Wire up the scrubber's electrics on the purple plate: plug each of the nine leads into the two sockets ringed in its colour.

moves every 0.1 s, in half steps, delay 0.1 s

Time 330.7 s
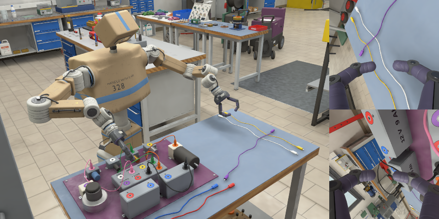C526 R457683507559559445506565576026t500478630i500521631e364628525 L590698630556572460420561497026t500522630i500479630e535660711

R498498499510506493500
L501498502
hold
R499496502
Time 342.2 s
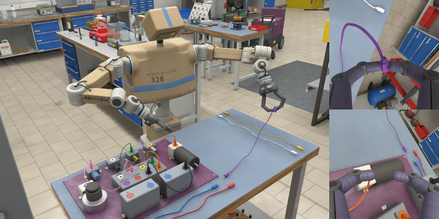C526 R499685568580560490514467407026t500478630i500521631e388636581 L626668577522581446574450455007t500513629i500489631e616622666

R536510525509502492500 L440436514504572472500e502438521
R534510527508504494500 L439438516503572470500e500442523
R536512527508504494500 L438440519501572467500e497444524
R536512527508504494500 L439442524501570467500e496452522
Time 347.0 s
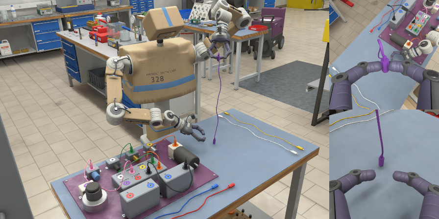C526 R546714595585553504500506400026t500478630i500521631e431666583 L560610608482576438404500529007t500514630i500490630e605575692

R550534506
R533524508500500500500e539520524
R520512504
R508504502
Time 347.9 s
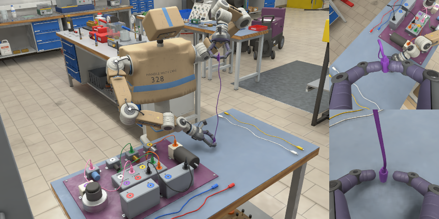C526 R558722596583555509505509400026t500478630i500521631e445669588 L560610609481576438404500529007t500514630i500490630e605575692

Rt500504500i500495500
Rt500503500i500495500
Rt500503500i500495500
Rt500503500i500495500
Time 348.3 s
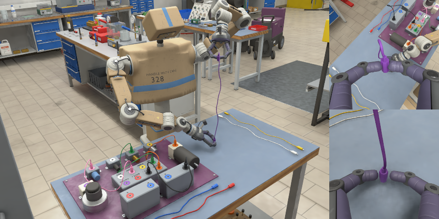C526 R558722596583555509504509400016t500483630i500516631e445669588 L560610609481576438404500529007t500514630i500490630e605575692

Rt500503500i500495500
Rt500499500i500499500
Rt500508494i500486491
Rt500517487i500474479
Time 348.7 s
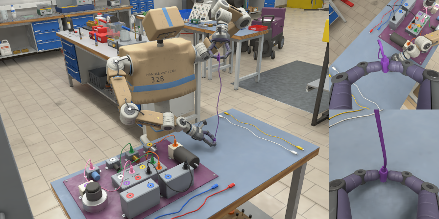C526 R558722596583555509504509400011t500485631i500512631e445669588 L560610609481576438404500529007t500514630i500490630e605575692

Rt500523481i500468469
Rt500522483i500469472
R498488499t500523483i500467471 L502500501500498500500
R499472498501498498500t500522485i500468473 L511502497500496500500
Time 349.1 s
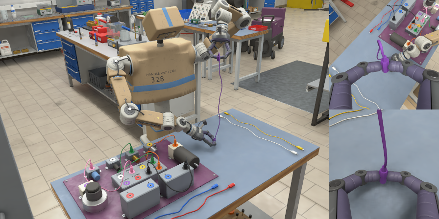C526 R558722596583555509504509400007t500487628i500510629e445669588 L560610609481576438404500529007t500514630i500490630e605575692

R498446485499496498500t500518488i500472478 L528510491499492502500
R495420467495494494500t500515490i500475482 L546520486499486502500
R490400449490492491500t500512493i500480487 L556532479501480502500
R483398437488490490500t500510494i500482488e477438458 L554540472504480501500
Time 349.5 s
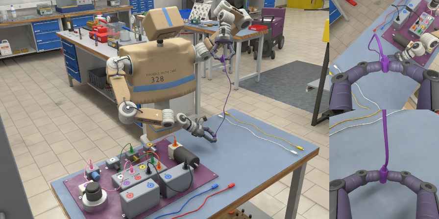C526 R558713593584553510507507401006t500487629i500510630e444665584 L566612607484576437403499523007t500514630i500490630e607578692

R478400427486490492500 L546546464504480501500
R473406423486494492500t500512492i500480486 L535550458502482499500
R469406422486498492500t500513492 L525558451503484497500t500487492i500522484
R467406421485500494500i500479485 L513564441501484496500t500484490i500525480
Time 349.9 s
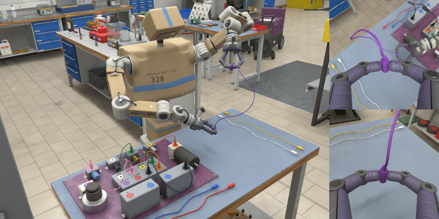C526 R554693579587549510513498401007t500487629i500510630e438653577 L577622599492578438401497510007t500514630i500490630e609581688

R464408425487504496500t500514491i500478484e469442478 L502568430499486496500t500482488i500528477
R463412429490508497500e472444481 L493568425497488495500t500480486i500530473
R461416432490510497500e471448485 L485566425495490496500t500478483i500532469
R464422437491508495500 L481564430493490496500t500477482i500533467
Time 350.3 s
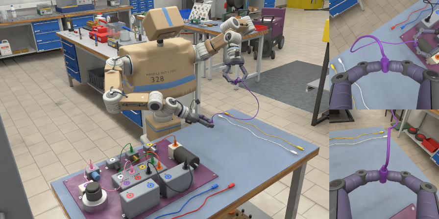C526 R548675563588547503510488401007t500487629i500510630e431642572 L579636586500578438400500500007t500513630i500490630e607585675

R470434447493506496500 L483550443490492497500
R477456464495504496500 L486532463492496498500
R487474482 L491516481
R493488494498502499500 L495504494498498499500t500479483i500532469
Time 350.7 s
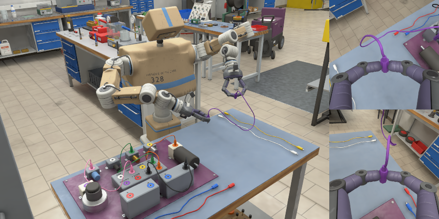C526 R542662551590544497505483402007t500487629i500510630e426635570 L576647573505576435400502494007t500513630i500489630e603589664

R499496502 Lt500482487i500529475
L499496502t500485490i500525480
Lt500488493i500521485
Lt500490494i500519487
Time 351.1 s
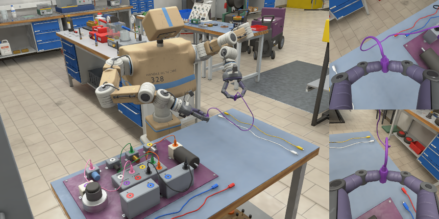C526 R541661550590544496504482402007t500487629i500510630e425635570 L576648572506575434400502494007t500513630i500490630e602590662

hold
hold
R499498504
hold
